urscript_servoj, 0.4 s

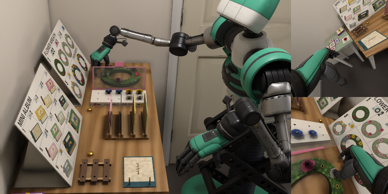R joints 56 40 -14 55 66 -75 -49, 633 -420 53, 0 0 -100, 82 57 0, 27, tips 16 17 124, 15 75 125, 7 43 74, -10 40 66, -22 39 60. L joints 3 43 53 126 63 -107 -4, 358 474 206, 0 0 -100, -100 0 0, 96, tips 15 12 123, 21 -106 124, 4 -106 125, -13 -107 122, -28 -104 102. Torso joints 209. Base. Camera 630 1263 924, -12 -85 -52, -99 12 3
servoj([0.9791, 0.7017, -0.2507, 0.9574, 1.1493, -1.3153, -0.8497]) # right
rq_move(183) # right
set_thumb([0.016, 0.017, 0.124]) # right
set_index([0.015, 0.075, 0.125]) # right
set_middle([0.007, 0.043, 0.074]) # right
set_ring([-0.010, 0.040, 0.066]) # right
set_little([-0.022, 0.039, 0.060]) # right
servoj([0.0487, 0.7531, 0.9198, 2.1937, 1.0911, -1.8607, -0.0759]) # left
rq_move(0) # left
set_thumb([0.015, 0.012, 0.123]) # left
set_index([0.021, -0.106, 0.124]) # left
set_middle([0.004, -0.106, 0.125]) # left
set_ring([-0.013, -0.107, 0.122]) # left
set_little([-0.028, -0.104, 0.102]) # left
set_torso([0.209])
set_base([0.000, 0.000, 0.0000])

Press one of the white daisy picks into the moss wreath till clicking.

servoj([0.9776, 0.7017, -0.2458, 0.9502, 1.1551, -1.3149, -0.8591]) # right
rq_move(175) # right
set_thumb([0.014, 0.013, 0.125]) # right
set_index([0.015, 0.081, 0.125]) # right
set_little([-0.021, 0.039, 0.060]) # right
servoj([0.0535, 0.7605, 0.9121, 2.1934, 1.0913, -1.8608, -0.0678]) # left
set_torso([0.208])
set_base([0.000, 0.000, 0.0003])
